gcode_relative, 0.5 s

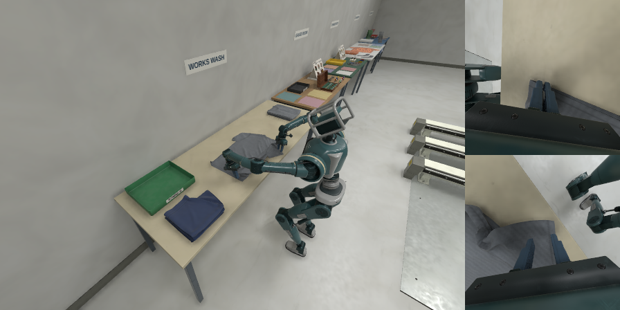R 409 -169 47, -1 0 -100, -90 43 1, 33. L 513 340 39, -43 0 -90, 90 0 -43, 4. Base. Camera -132 1189 1110, 49 -61 -62, -79 -62 -2

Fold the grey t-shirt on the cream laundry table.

T1 G91 G1 X-4.1 Y-5.7 Z-22.7 A-0.1 B0.0 C-3.0 S33.5
T2 G91 G1 X0.0 Y0.0 Z0.0 A0.0 B0.0 C0.0 S5.6
